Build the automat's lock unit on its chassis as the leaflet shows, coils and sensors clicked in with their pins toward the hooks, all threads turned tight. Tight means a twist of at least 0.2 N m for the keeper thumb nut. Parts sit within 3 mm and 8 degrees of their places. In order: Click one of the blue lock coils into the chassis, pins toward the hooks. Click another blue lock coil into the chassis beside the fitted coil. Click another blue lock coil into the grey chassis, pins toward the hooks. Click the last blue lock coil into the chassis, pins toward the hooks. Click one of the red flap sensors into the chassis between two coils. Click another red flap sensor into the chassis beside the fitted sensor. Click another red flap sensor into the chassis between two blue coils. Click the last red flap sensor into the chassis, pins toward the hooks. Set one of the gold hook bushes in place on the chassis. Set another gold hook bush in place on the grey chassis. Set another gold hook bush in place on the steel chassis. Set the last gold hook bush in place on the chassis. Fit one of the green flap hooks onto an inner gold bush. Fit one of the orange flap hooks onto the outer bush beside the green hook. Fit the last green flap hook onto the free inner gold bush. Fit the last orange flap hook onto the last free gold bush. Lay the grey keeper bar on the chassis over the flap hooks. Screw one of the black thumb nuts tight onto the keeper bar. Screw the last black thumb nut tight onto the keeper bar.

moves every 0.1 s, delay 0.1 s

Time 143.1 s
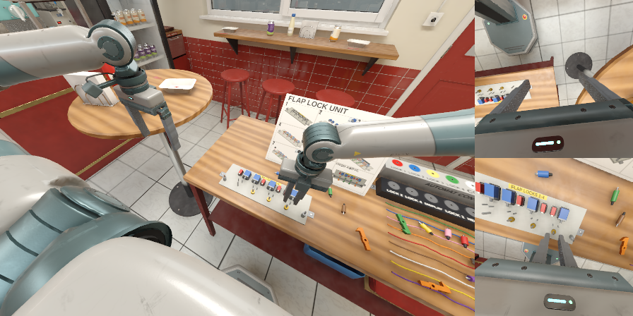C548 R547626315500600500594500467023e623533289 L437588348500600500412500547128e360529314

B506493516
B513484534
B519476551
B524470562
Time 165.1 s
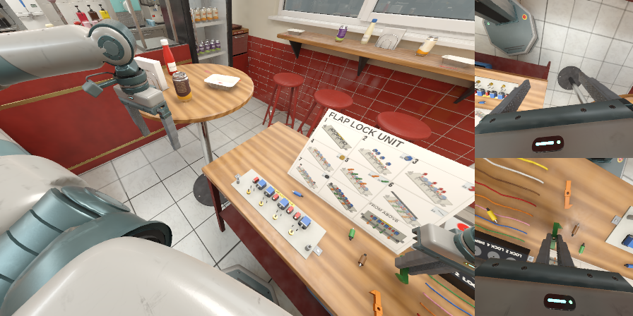C548 R608628273501600499417501556015e664544212 L437588348500600500412500547128e360529314

R433498553501506501500
R432498550501506501500
R431498548501506501500e465496599
R428498543501506501500e459496594
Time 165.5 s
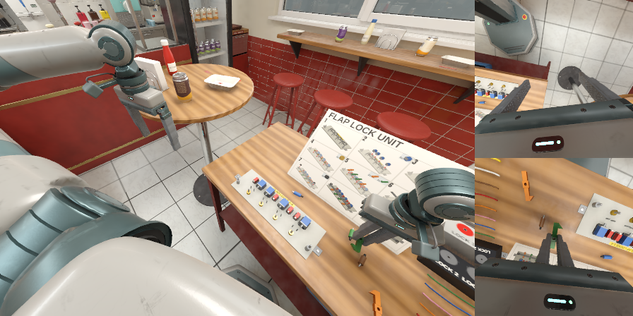C548 R584628291501600500422501562015e656542245 L437588348500600500412500547128e360529314

R426498540501506501500e453497589
R424497536501506501500e447499584
R423498534500506501500e442501579
R423498534500506501500e440502572
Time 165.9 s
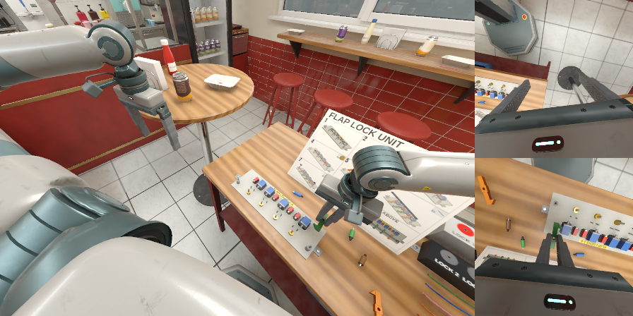C548 R563627301501600500426501567015e640541273 L437588348500600500412500547128e360529314

R423498533501506501500e435502566
R423498533501506501500
R425499532501506501500
R433503528501505501500
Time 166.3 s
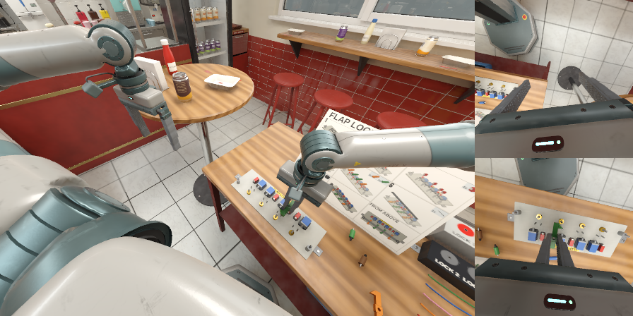C548 R539627312500600499430501572015e619541293 L437588348500600500412500547128e360529314

R444507523501504501500
R464511515
R481513507
R494512502
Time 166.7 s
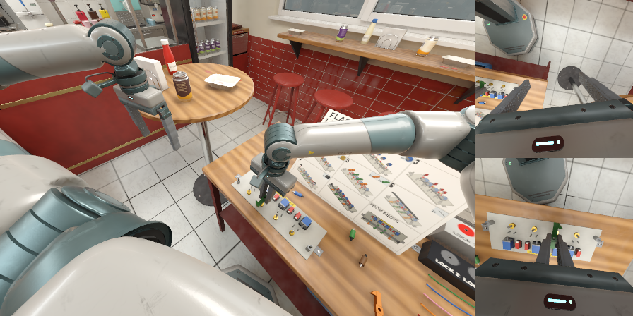C548 R524630318500600500433500574015e606545301 L437588348500600500412500547128e360529314

R499509500
R500505499
hold
hold
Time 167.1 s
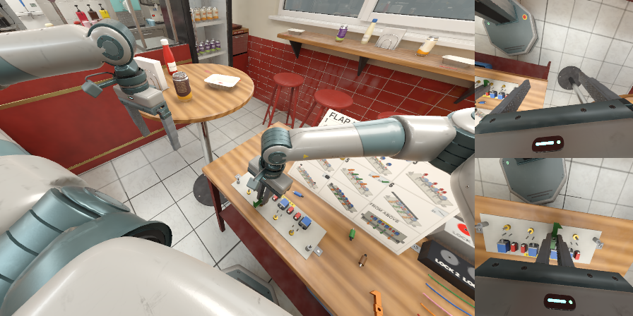C548 R523632318500600500433500574015e605546302 L437588348500600500412500547128e360529314

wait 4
R501499499
R501499498
hold
R501499498
hold
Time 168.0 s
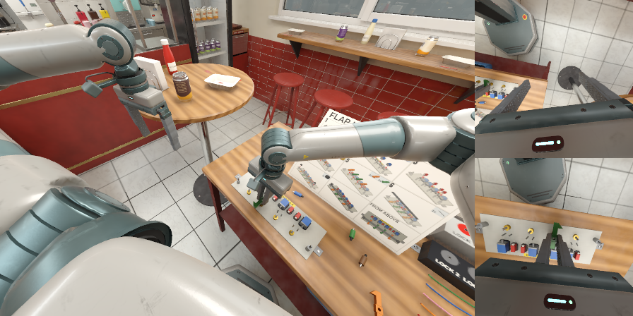C548 R524632318500600500433500574015e605547302 L437588348500600500412500547128e360529314

hold
R501500499
R501501499500501500500
R501503499
R501504499
R501506499
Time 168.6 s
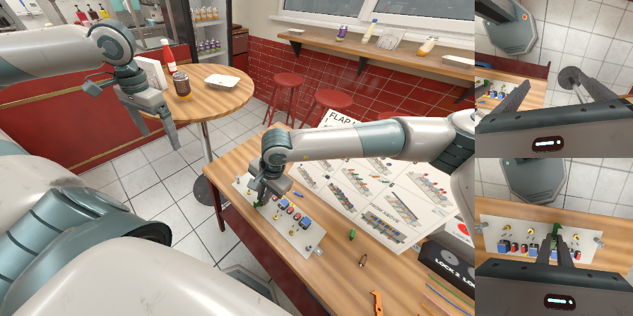C548 R524633318500600500433500575015e605547302 L437588348500600500412500547128e360529314

R500506498
R500507498
R500507498
R501507499
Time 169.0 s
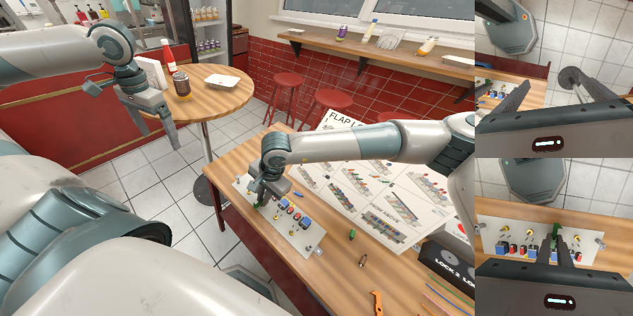C548 R524636318500600500433500575015e605549302 L437588348500600500412500547128e360529314

R501507499
R501507499
R500506498
R500504498
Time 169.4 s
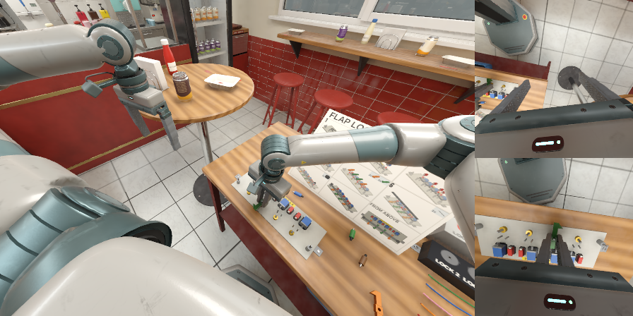C548 R524638318500600500433500575015e605551302 L437588348500600500412500547128e360529314

hold
hold
R501500499
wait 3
R501499499500500500510
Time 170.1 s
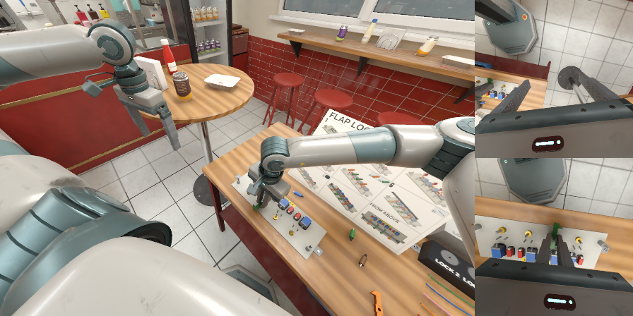C548 R524639318500600500433500575015e605551302 L437588348500600500412500547128e360529314

R501499499500500500508
hold
R500499498
hold
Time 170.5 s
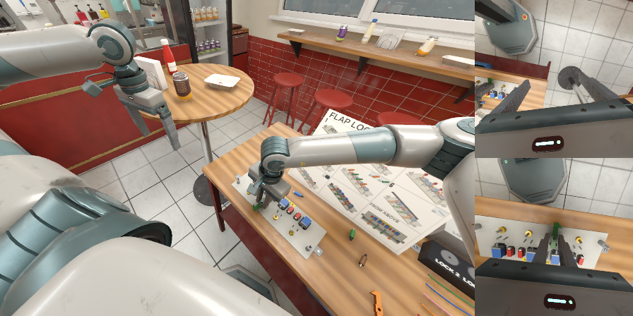C548 R524639318500600500433500575023e605551302 L437588348500600500412500547128e360529314

hold
hold
hold
R500491499
R500482499
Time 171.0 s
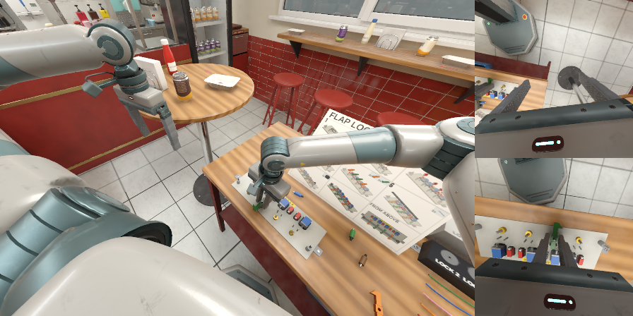C548 R524638318500600500433500575023e605551302 L437588348500600500412500547128e360529314

R500468499e500476499
R501461499
R500463499
R500471498
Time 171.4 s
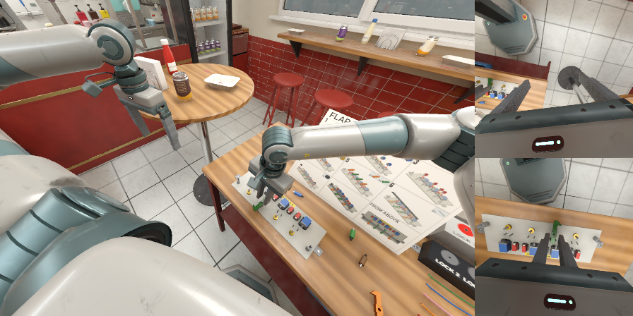C548 R524628318500600500433500575023e606543301 L437588348500600500412500547128e360529314

R500482498
hold
hold
hold
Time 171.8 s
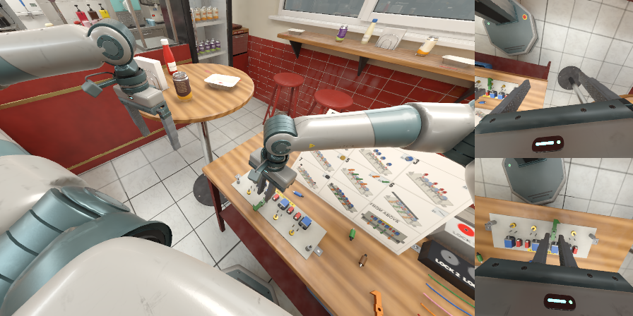C548 R524623318500600500433500575023e606540301 L437588348500600500412500547128e360529314

hold
B497503496
B488511485
B476522470
B467532458
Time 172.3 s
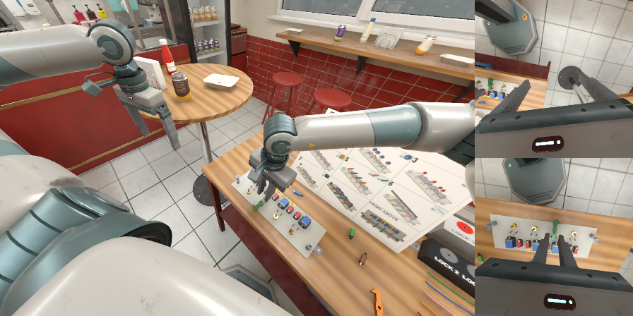C548 R523624317499600500433500575023e603540298 L437588347500600500412500547128e358529314

B463537453
B465535455
B472527464
B484515479
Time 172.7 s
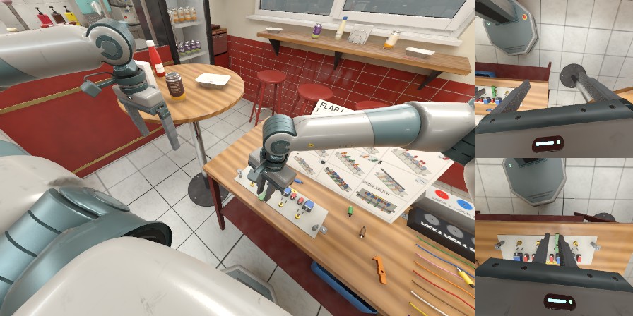C548 R525623318500600500433500574023e608540302 L438588348501600500412501547128e362529315

hold
hold
hold
hold
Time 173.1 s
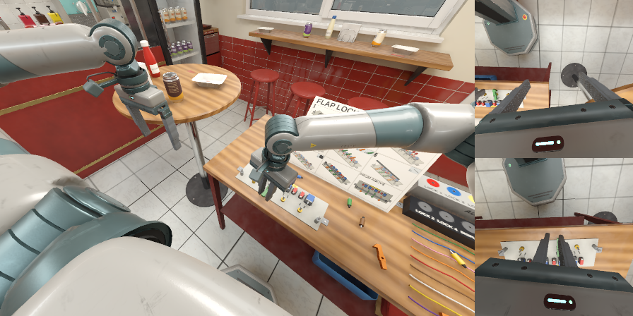C548 R524624318499600500433500575023e606540301 L438588348500600500412500547128e360528314

hold
hold
hold
hold
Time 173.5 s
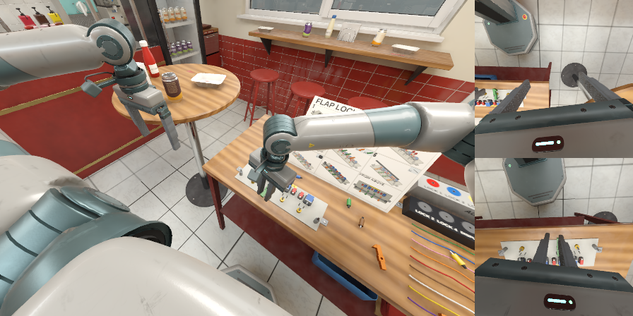C548 R524623318500600500433500575023e606540301 L437588348500600500412500547128e361529314

hold
hold
hold
R504491496500504500507
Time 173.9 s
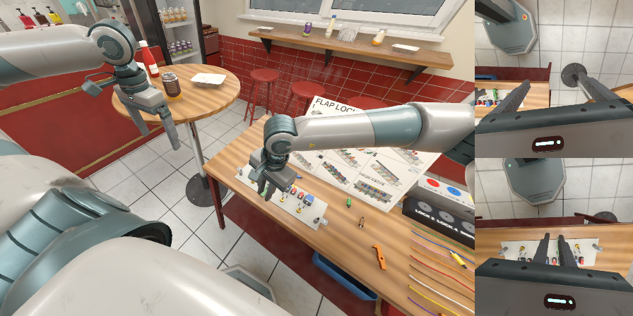C548 R524623318500600500433500575023e606540301 L437588348500600500412500547128e360529314

R511484493500509500500
R526483486500521500500
R540488479500533500500
R552496473500544500500
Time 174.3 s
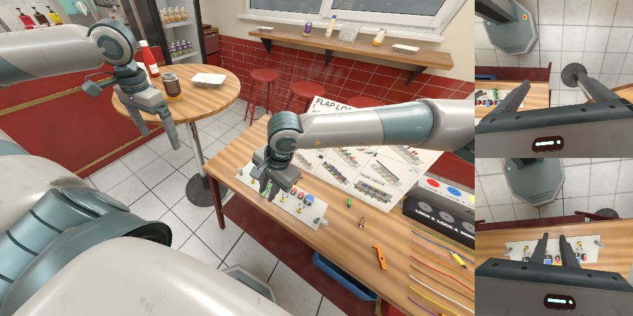C548 R530619315500600500448500585030e612537297 L437588348500600500412500547128e360529314

R559502470500550500500
R562506468500553500500e553499456
R562507467500553500500
R562507467499553500500
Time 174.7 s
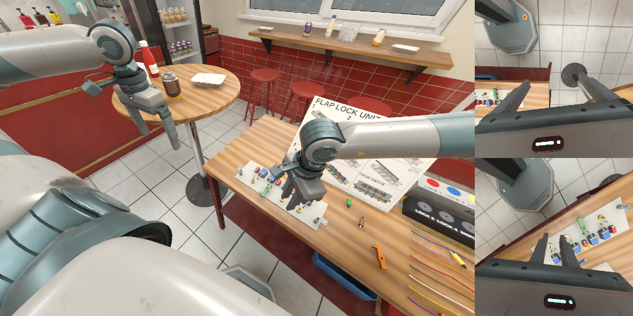C548 R549621306500600501501499600030e629536284 L437588348500600500412500547128e360529314

R562507467499553500500
R562508467499554500500
R562508467499554499500e545505436
R562508467500554499500
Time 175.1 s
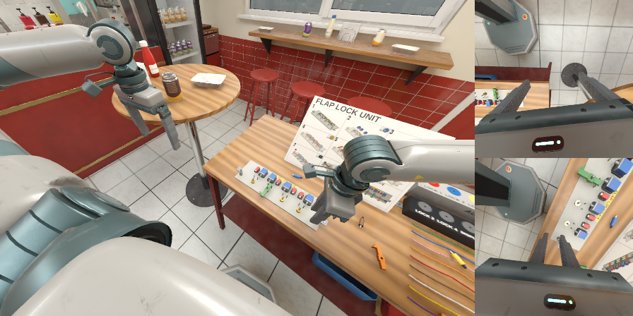C548 R566623297499600500550500587030e646539265 L437588348500600500412500547128e360529314

R562508467500554499500
R562508468500554499500
R562508467499553500500e531510420
R563508467500553500500e524510419
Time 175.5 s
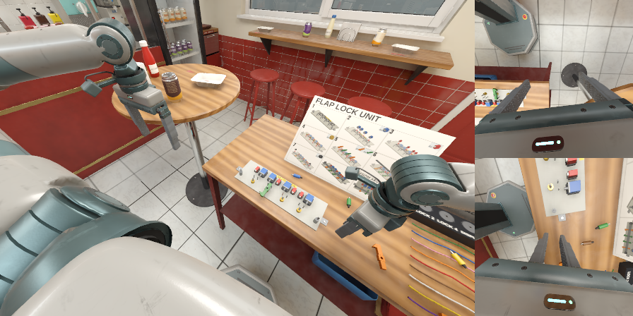C548 R586625288500600500590500544030e658542241 L437588348500600500412500547128e360529314

R562509468500552500500e519510419
R556513470500548499500
R547517475500540499500
R532519483500527499500
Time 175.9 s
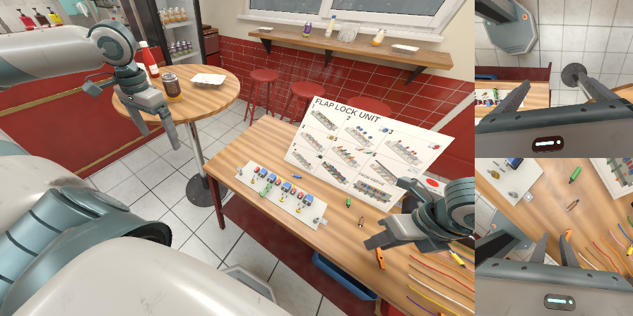C548 R606630278499600500599501484030e663546217 L437588348500600500412500547128e359530314

R517518490500515499500
R507514496
R501510498
hold
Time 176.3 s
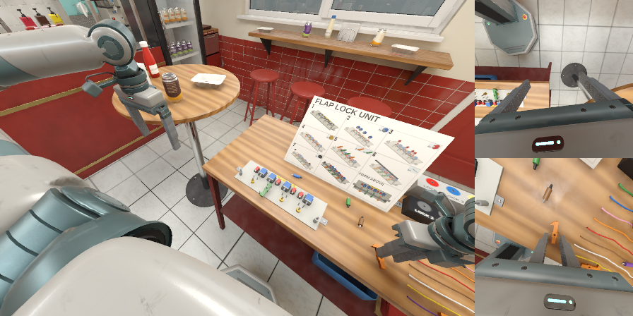C548 R611635276500600500596500472030e664549212 L437588348500600500412500547128e360529314

R499502499500500500500
hold
hold
hold
hold
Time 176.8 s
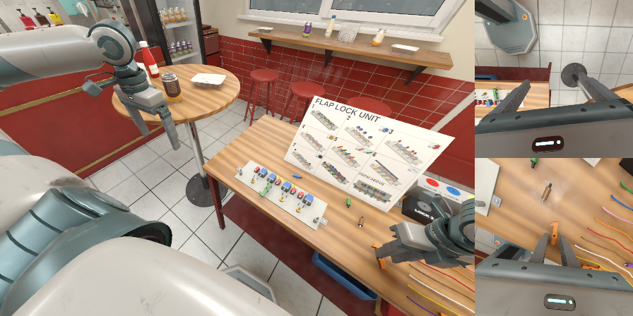C548 R611636276500600500596500471030e664549212 L437588348500600500412500547128e360529314

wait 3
R500507499500499500500
R500514499
R501518498
R501517498500499500500
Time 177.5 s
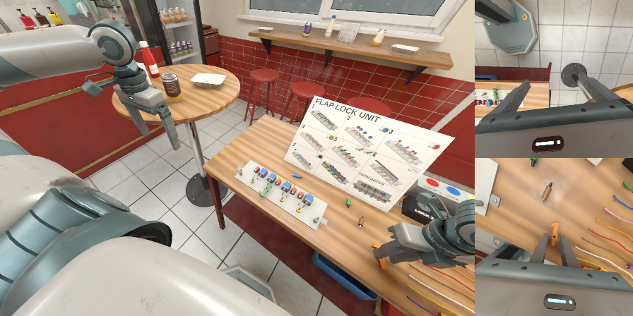C548 R611640276500600500596500472030e664551213 L437588348500600500412500547128e360529314

R501512498
R500508499
hold
hold
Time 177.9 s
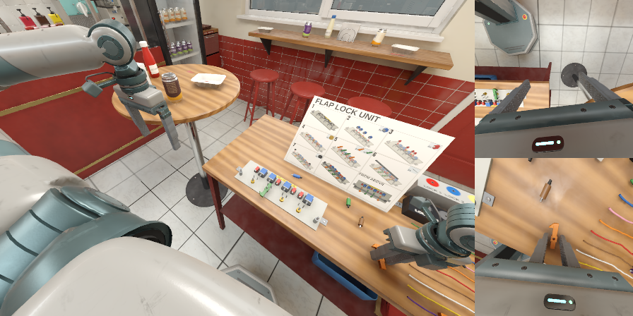C548 R611642276500600500596500473030e664553213 L437588348500600500412500547128e360529314

hold
R500499499500500500470
hold
hold
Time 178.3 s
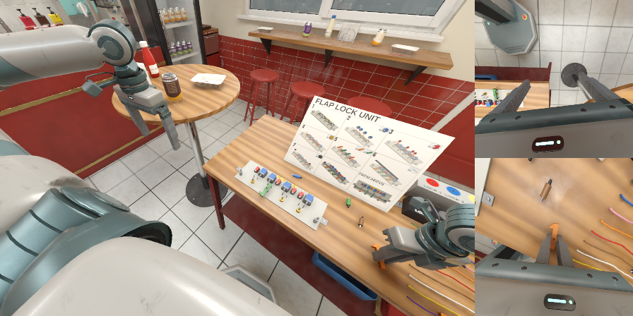C548 R611642276500600500596500473015e664553213 L437588348500600500412500547128e360529314

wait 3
R500489499e500492500 Le501497500
R498478500500499500500e500485501
R489464507500491500500
R476458516500481500500
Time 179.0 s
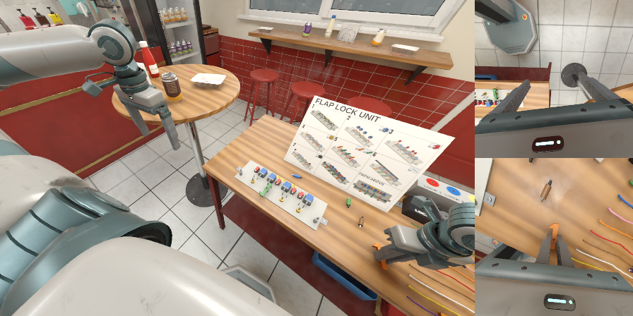C548 R610639276500600500596500473015e664549214 L437588348500600500412500547128e360529314

R460464528500467500500
R448477537500456500500
R440489543500450500500e479488588
R437495545500447500500e472490591
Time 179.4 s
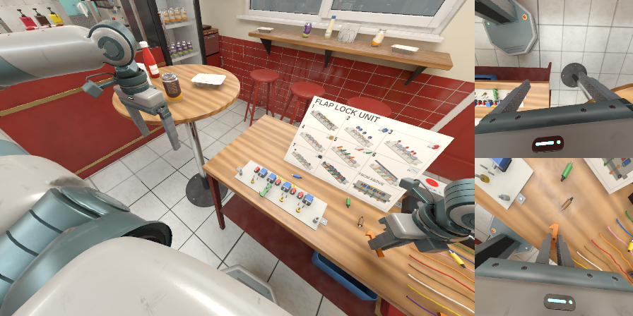C548 R596628286500600500599500516015e660544234 L437588348500600500412500547128e360529314

R436497546500446501500e464491590
R436497545500446501500
R436497545500446501500
R436498545501446501500
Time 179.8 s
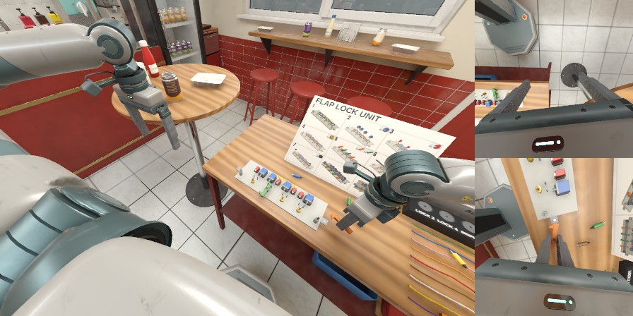C548 R576627301501600499573500568015e648541262 L437588348500600500412500547128e360528314

R435498546501446501500e450500569
R436498545501446501500e446499564
R436497546501446501500e442498560
R436497545501446501500
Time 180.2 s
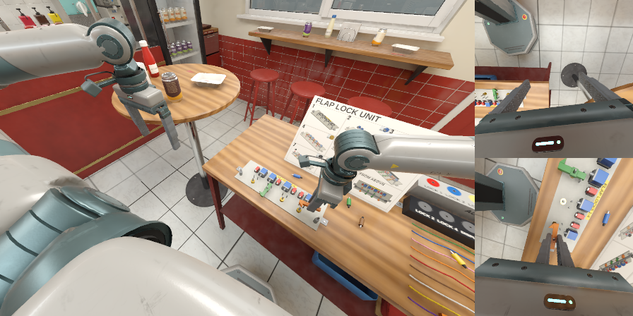C548 R558627313500600499530501596015e631540283 L437588348500600500412500547128e360529314

R436497545501446501500
R436498545501446500500
R437498545501446500500
R437498545501447500500
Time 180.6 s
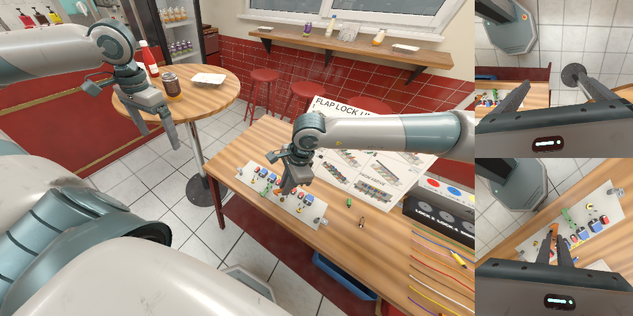C548 R538626328500600499471501596015e612542298 L437588348500600500412500547128e360528314

R443502541501451501500
R451506535501458501500
R467511523501471501500
R482513512501483500500
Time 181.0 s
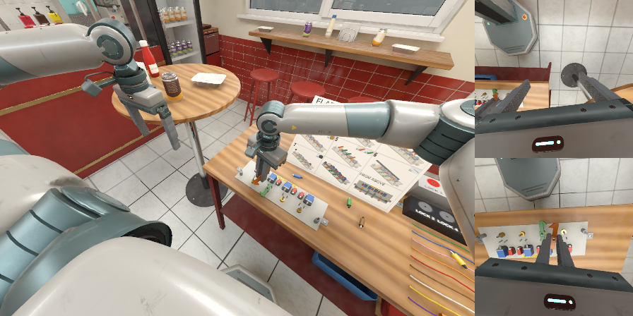C548 R519628342500600499425501566015e595545306 L437588347500600500412500547128e360528313

R494513504
R498509501
R500505500
hold
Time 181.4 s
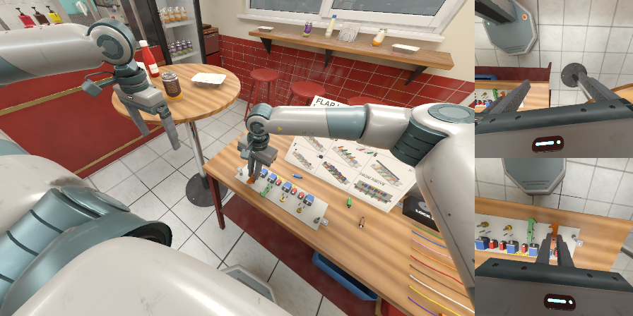C548 R517632343500600500421500561015e592548307 L437588347500600500412500547128e360528313

hold
hold
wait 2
R501499498
R502499498
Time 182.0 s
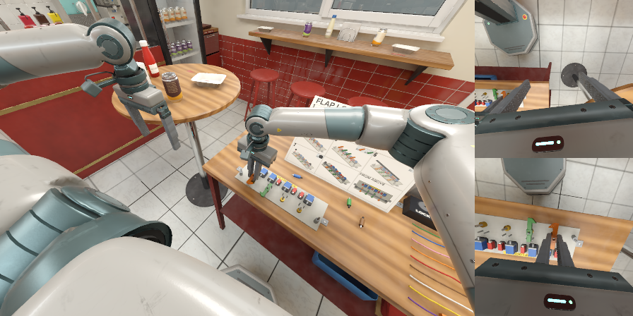C548 R517632343500600500421500561015e592548307 L437588348500600500412500547128e360528313

hold
hold
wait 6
R500500498500500501500
R500502498
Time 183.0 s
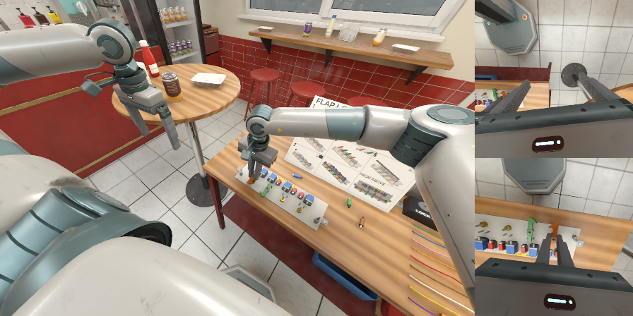C548 R517632343500600500421500561015e593548307 L437588348500600500412500547128e360528313

R500504498
R500506498
R500507499
R500507499
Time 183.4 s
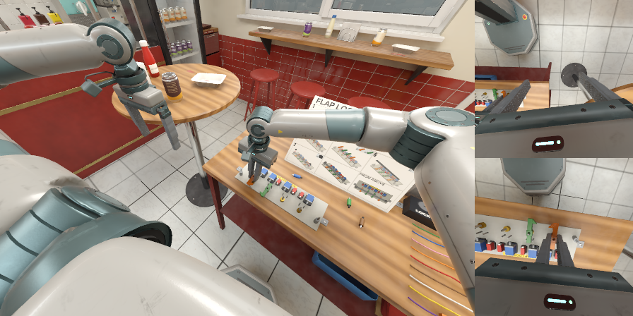C548 R517634343500600500421500561015e593550307 L437588348500600500412500547128e360528313

R500507498
R500507498
R500507498
R500506498
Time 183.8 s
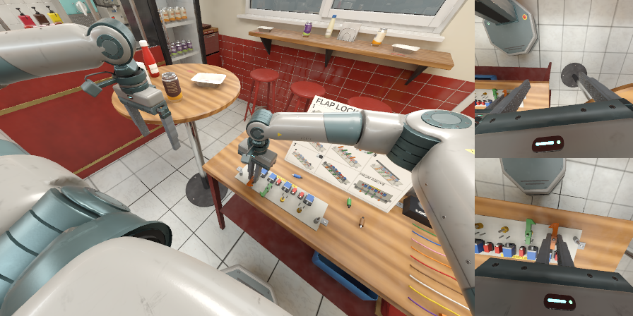C548 R517636343500600500421500561015e593551307 L437588347500600500412500547128e360528313

R500506498
hold
hold
hold
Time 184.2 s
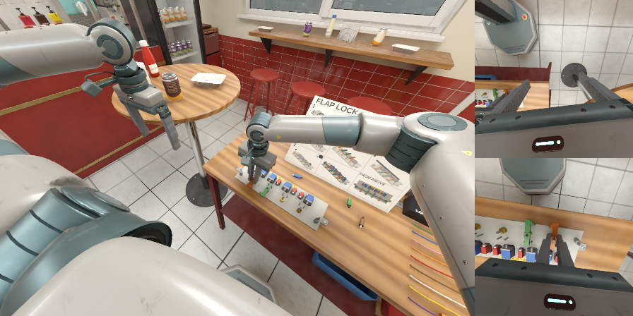C548 R517638343500600500421500561015e592552307 L437588347500600500412500547128e360528313

R500500499
hold
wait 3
R500499498500500500510
R500499498500500500508
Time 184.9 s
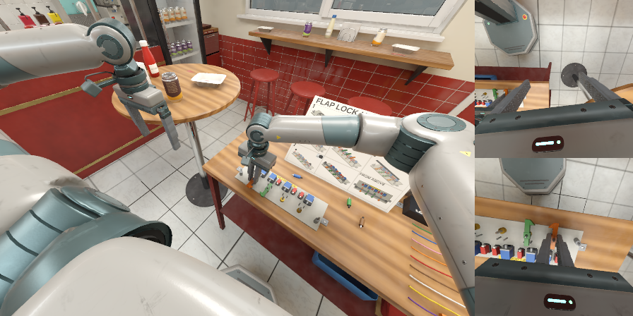C548 R517638343500600500421500561015e592552307 L437588347500600500412500547128e360528313

hold
hold
R501499499
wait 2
R501489498500500500507
R504479495500501500500
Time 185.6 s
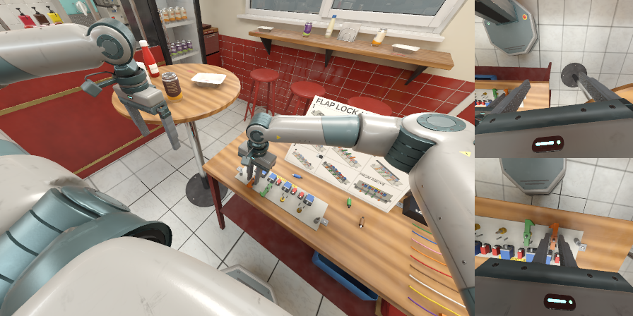C548 R517638343500600499421500561030e592552307 L437588348500600500412500547128e360528313

R519471484501506500500e522479491
R536472470501511500500e538475483
R552480456500516500500
R561488448500519500500
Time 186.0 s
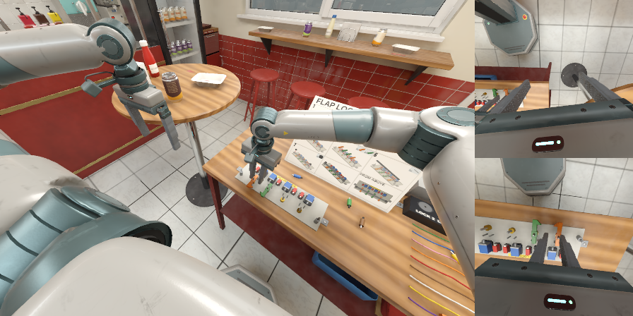C548 R524630338500600501425499566030e603545303 L438588347500600500412500547128e361528313

R566495443499520500500
R567498442499521500500
R567500441499521500500
R567500441499521500500e564497443
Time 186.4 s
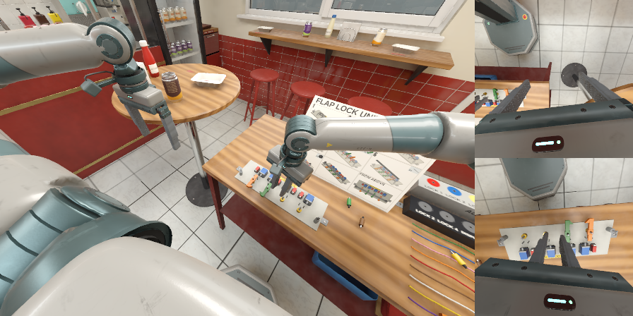C548 R546628319499600501444499583030e624543289 L437588348500600500412500547128e360528313

R568500441499521500500e561497437
R568500441499521500500e560498430
R568500441499521499500e555500426
R568500442499521499500e553501418
